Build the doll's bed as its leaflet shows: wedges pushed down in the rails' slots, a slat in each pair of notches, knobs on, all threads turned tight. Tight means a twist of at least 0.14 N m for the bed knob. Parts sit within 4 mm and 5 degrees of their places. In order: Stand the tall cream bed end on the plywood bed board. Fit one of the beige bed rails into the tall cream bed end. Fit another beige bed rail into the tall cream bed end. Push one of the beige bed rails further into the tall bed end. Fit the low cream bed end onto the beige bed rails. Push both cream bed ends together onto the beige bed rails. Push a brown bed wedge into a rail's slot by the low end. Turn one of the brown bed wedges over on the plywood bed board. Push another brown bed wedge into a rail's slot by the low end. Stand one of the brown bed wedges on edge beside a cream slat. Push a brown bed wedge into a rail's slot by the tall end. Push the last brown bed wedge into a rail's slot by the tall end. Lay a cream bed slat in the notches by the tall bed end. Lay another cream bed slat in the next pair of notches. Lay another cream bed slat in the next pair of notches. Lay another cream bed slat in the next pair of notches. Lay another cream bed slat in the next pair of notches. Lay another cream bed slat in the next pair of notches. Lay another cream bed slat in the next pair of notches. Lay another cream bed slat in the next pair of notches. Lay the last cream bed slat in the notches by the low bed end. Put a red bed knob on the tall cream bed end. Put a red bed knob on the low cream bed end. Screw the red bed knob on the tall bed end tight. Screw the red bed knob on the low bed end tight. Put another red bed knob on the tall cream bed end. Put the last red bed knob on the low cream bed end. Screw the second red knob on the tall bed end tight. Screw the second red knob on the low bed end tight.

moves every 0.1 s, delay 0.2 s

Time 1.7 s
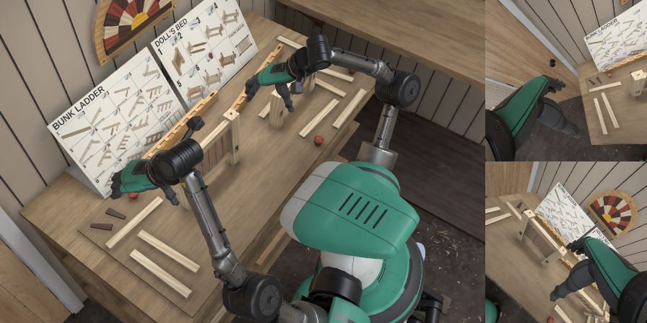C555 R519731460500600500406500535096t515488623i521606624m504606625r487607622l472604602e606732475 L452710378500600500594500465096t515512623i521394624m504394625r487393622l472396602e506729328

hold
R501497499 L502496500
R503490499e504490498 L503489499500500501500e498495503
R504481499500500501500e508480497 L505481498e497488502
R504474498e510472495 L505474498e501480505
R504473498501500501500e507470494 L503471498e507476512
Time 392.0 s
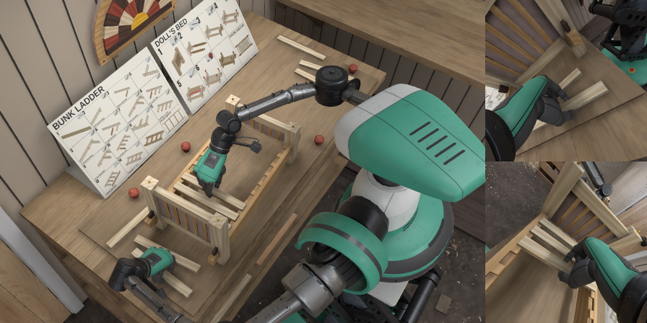C555 R479795431496600496450495414009t515530624i515564625m506545563r489543556l478542551e565749493 L446819375500600500442500418010t515471625i516437626m507456568r490460560l479460554e494755309

hold
Lm500500497r499499498l500499498
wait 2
R500501500 Lm500499499r500498499l500499500
hold
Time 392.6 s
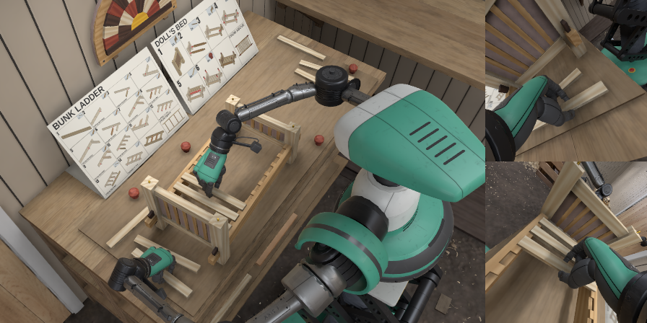C555 R479795431496600496450495414009t515530624i515564625m506545563r489543556l478542551e565749493 L446819375500600500442500418010t515471625i516437626m507456563r490459556l478459551e494755309

hold
R500500500t500508498i501490497 L501486500
Rt500503499i500497499e500496501 L501470501501500500500
Rt500499500i500501500 L502456503
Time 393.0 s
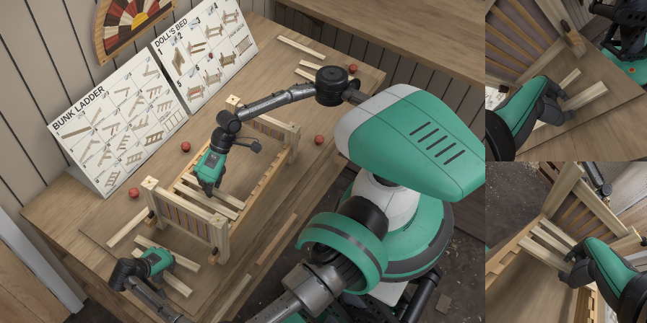C555 R479795431496600496450495414009t515530624i515564625m506545563r489543556l478542551e565749493 L446818375500600500442500418010t515471625i516437626m507455562r490457556l478458551e494755309

R501499501t500499500i500501500 L504450505501499499500
R501494501t500498500i500502500 L505446507502499499500
R501488502t500497500i500502500 L505446507502499499500
R503480507500503499500t500494500i500505500m500500502r500499501l500499501 L505446507502499499500
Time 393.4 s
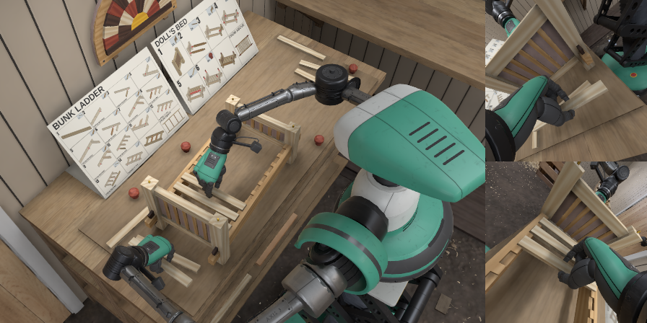C555 R479795431496600496450495414012t514529624i515566625m506545563r489543556l478542551e565748493 L447799377500600502443501418010t515471625i516437626m507455562r490457556l478458551e495751307

R507476515499507498500t500489500i500510500m500499506r500500503l501497503 L505446507502499499500
R513479529499514496500t501488500i500512500m500498507r500498506l500499504 L506447508502499498500
R518484542499521495500m500499507r500499503l501499503e530485524 L507448510e492492509
R520487549498524494500m500500506r500498506l501500505e535485525 L510449514502499499500
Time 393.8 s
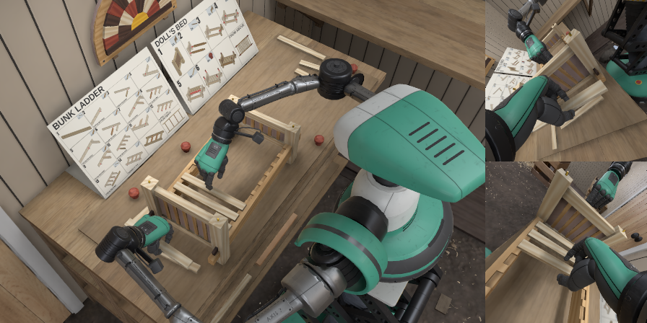C555 R481787435498600496444495418023t514521624i515573625m506544566r490543558l478539552e567745496 L449776380501600505444504417010t515471625i516437626m507455562r490457556l478458551e494747307

R521488550498524493500e537487522 L513452519502499499500
R521489549498524493500r500499505e535489518 L518460527502499499500
R520489549499524494500m500500501r500500502l500500502e537490516 L523468534503499499500
R520490549499524495500e535491513 L527480539503499498500
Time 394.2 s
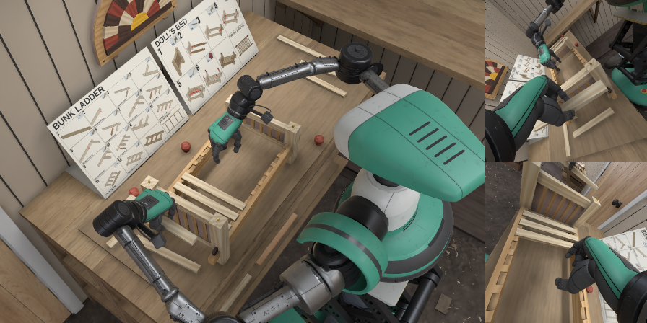C555 R490781456505600493418500442033t515514624i515580625m506543573r490540564l479539558e582739506 L454755387502600507446507416010t515471625i516437626m507455562r490457556l478458551e491744312

R521490549498524495500e536493511 L529489542502499498500
R521489550498525496500e534492508 L530495544502499499500
R521489550498525497500 L530500545502499499500
R522488550498524497500 L530505544503499499500
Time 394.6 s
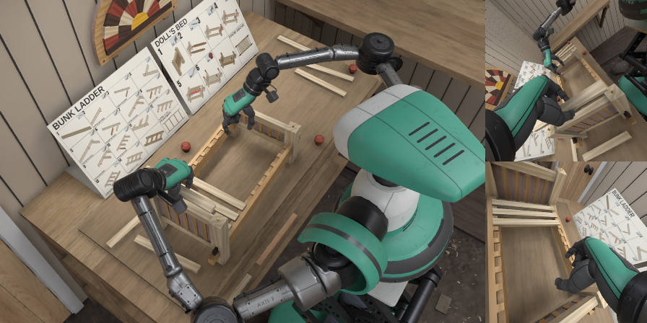C555 R499777477508599487403505476033t515514624i515580625m506543574r490540566l478539559e597735512 L466747404504599511447511416010t515471625i516437626m507455562r490457556l478458551e486744319

R522490549498524497500 L529512542503498499500
R521489550498525497500 L526521539503498499500
R522490550498525497500e525494500 L523530535503499499500
R522492549498525498500 L519540528503499499500
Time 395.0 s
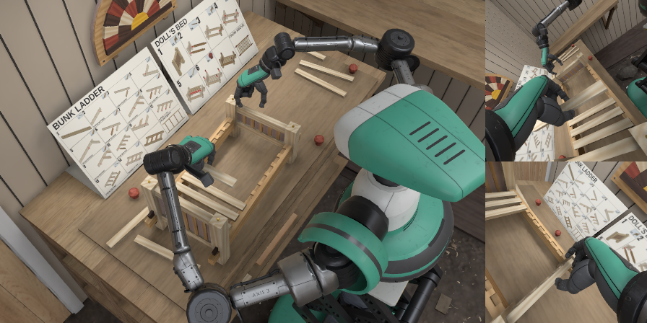C555 R507772499506598481401508512033t515514624i515580625m506543574r490540566l478539559e611734514 L478750423505599514449514415010t515471625i516437626m507455562r490457556l478458551e483746327

R522494550498525498500 L515546521503499499500
R523499550498525499500 L510547515502499499500e504516496
R523504549499525499500 L507546511502499499500
R523511548499525500500 L505541508
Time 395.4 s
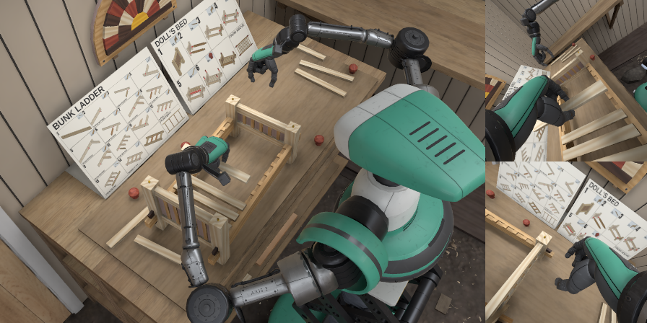C555 R517769520501597476413512548033t515514624i515580625m506543574r490540566l478539559e621732514 L486768435507598517450518415010t515471625i516437626m507455562r490457556l478458551e483754331

R522516547500525501500 L503535505
R522519547500525503500e514503498 L502529502
R522519546501525503500 L501523500
R523519545501525504500 L500512499
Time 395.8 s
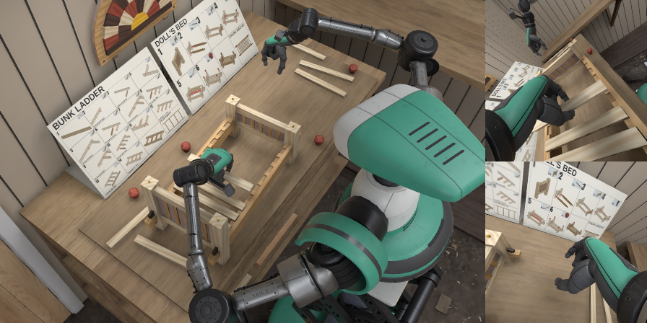C555 R526775541490597476437513576033t515514624i515580625m506543574r490540566l478539559e628735514 L488784438507598519451520415010t515471625i516437626m507455562r490457556l478458551e485760330

R522520545501525504500 L500504500
R523520545502525504500 L500500500t503486496
R522520545502525504500
R522520545502524505500
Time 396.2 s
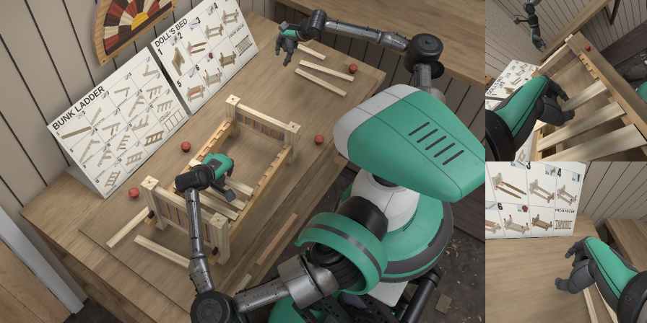C555 R534783562476596483468509594033t515514624i515580625m506543574r490540566l478539559e633737513 L488789438507598519451520415010t515471625i516437626m507455562r490457556l478458551e486762329

R522519544503524506500
R522519544504524506500e493502502
R521520544504524506500 L500499500
R521519544505524507500 Lt500486496
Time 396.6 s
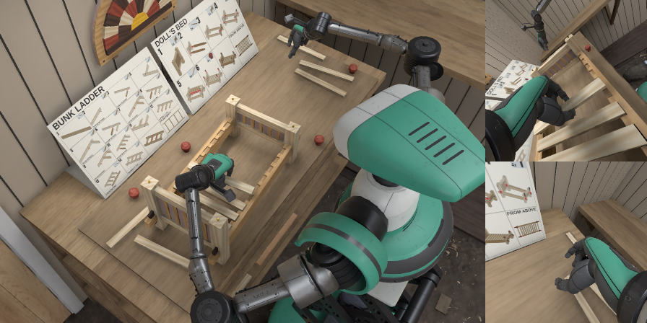C555 R544791582465594496504505600033t515514624i515580625m506543574r490540566l478539559e633739513 L488789438507598519451520415010t517471625i516437626m507455562r490457556l478458551e486762329

R521521543505524507500
R520519541506523506500
R517519537505520506500
R513522529504516505500
